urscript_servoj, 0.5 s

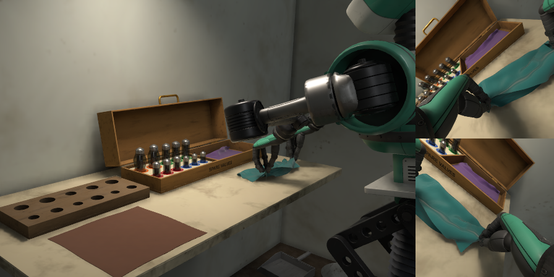R joints -48 117 27 117 43 -32 75, 503 -271 819, 2 2 -100, 99 11 2, 0, tips 13 41 126, 20 53 126, 3 51 126, -13 47 121, -28 49 109. L joints 79 17 -92 101 31 -85 89, 486 -60 819, 3 0 -100, -100 -2 -3, 0, tips 13 -37 125, 20 -47 124, 5 -49 125, -13 -46 122, -28 -49 110. Torso joints 223. Base. Camera -275 1064 1209, 66 -72 -21, -73 -68 2
servoj([-0.8338, 2.0495, 0.4789, 2.0425, 0.7505, -0.5659, 1.3175]) # right
rq_move(255) # right
set_thumb([0.013, 0.041, 0.126]) # right
set_index([0.020, 0.053, 0.126]) # right
set_middle([0.003, 0.051, 0.126]) # right
set_ring([-0.013, 0.047, 0.121]) # right
set_little([-0.028, 0.049, 0.109]) # right
servoj([1.3723, 0.2899, -1.6027, 1.7706, 0.5379, -1.4892, 1.5617]) # left
rq_move(255) # left
set_thumb([0.013, -0.037, 0.125]) # left
set_index([0.020, -0.047, 0.124]) # left
set_middle([0.005, -0.049, 0.125]) # left
set_ring([-0.013, -0.046, 0.122]) # left
set_little([-0.028, -0.049, 0.110]) # left
set_torso([0.223])
set_base([0.000, 0.000, 0.0000])

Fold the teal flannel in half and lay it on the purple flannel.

servoj([-0.6666, 2.0403, 0.4223, 2.0785, 0.9306, -0.5929, 1.1805]) # right
set_thumb([0.017, 0.065, 0.117]) # right
set_index([0.019, 0.037, 0.120]) # right
set_middle([0.005, 0.044, 0.123]) # right
set_little([-0.027, 0.049, 0.109]) # right
servoj([1.4328, 0.2938, -1.5503, 1.8010, 0.6116, -1.5423, 1.5289]) # left
set_thumb([0.017, -0.058, 0.117]) # left
set_index([0.020, -0.041, 0.121]) # left
set_middle([0.005, -0.045, 0.122]) # left
set_base([0.000, 0.000, 0.0001])
